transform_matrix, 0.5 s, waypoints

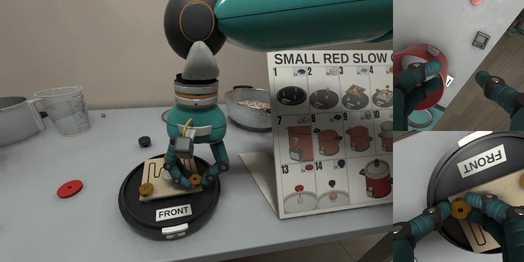R 402 -40 57, -1 0 -100, 27 96 0, 15, tips 0 -16 145, 12 15 145, -12 17 146. L 439 369 303, 0 0 -100, -87 -49 1, 40, tips 0 29 146, 12 -28 147, -12 -28 146. Base. Head -8 29. Camera 197 -12 271, 87 -12 -48, -14 -99 0
right matrix: -0.963 0.269 -0.005 0.402 0.269 0.963 0.003 -0.040 0.006 0.002 -1.000 0.057; gripper: 0.015; thumb: 0.000 -0.016 0.145; index: 0.012 0.015 0.145; middle: -0.012 0.017 0.146
left matrix: 0.493 -0.870 -0.004 0.439 -0.870 -0.493 -0.005 0.369 0.002 0.006 -1.000 0.303; gripper: 0.040; thumb: 0.000 0.029 0.146; index: 0.012 -0.028 0.147; middle: -0.012 -0.028 0.146
base: 0.000 0.000 0.000
head: -0.138 0.505

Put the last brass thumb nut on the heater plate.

right matrix: -0.126 0.992 -0.003 0.401 0.992 0.126 0.002 -0.039 0.002 -0.003 -1.000 0.056; gripper: 0.001; thumb: 0.000 -0.008 0.142; index: 0.012 0.010 0.145; middle: -0.012 0.008 0.143
left matrix: 0.493 -0.870 -0.005 0.440 -0.870 -0.493 -0.004 0.369 0.001 0.006 -1.000 0.303
